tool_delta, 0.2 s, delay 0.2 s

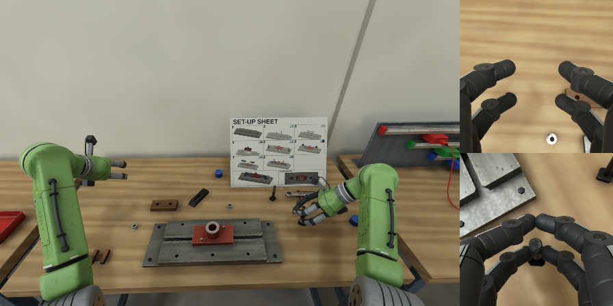R 236 570 447, -60 78 17, 41 12 90, 0, tips 18 -7 146, 18 7 146, -18 11 147, -18 -11 147. L -384 447 519, -2 71 70, 100 0 2, 40, tips 18 28 147, 18 -28 147, -18 -28 147, -18 28 147. Base. Camera 655, 0 58 81, 100 0 0

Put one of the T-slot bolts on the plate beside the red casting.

R534449531520504473500t500501499i500498499m500493498r500507498 L500500500500500500501t500500500i500499500m500500500r500500500 B500500500
